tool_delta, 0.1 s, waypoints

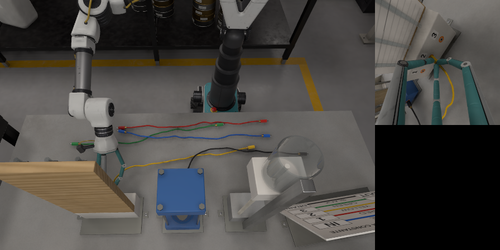R -277 890 251, 2 74 -67, -3 67 74, 7, tips 0 -17 200, 6 1 197, -7 0 198. Base. Camera 1738, 0 87 50, 100 0 0

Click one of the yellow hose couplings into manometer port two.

R501499498500500500519t500500500i513511503m489512502 B500499500
